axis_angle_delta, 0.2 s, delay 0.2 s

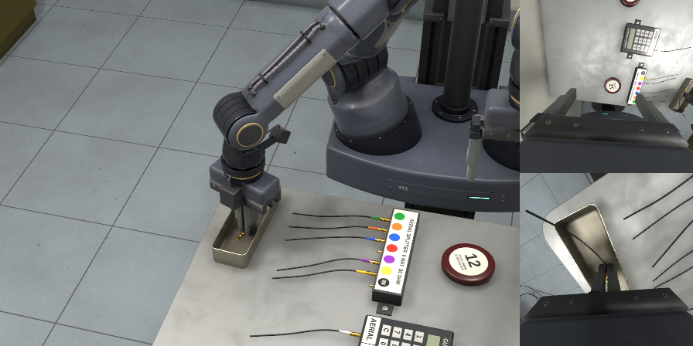R 394 -321 16, 0 0 -100, 43 90 0, 4. L 485 80 272, 0 0 -100, 0 -100 0, 110. Camera 1387 -39 1038, -73 -19 -66, -22 98 -4

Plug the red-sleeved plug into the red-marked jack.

right position: 0.0 0.0 1.1; rotation: -0.05 -0.92 0.38 0.1; gripper: 0.0
left position: 0.0 0.0 0.0; rotation: -0.23 -0.97 0.01 0.1
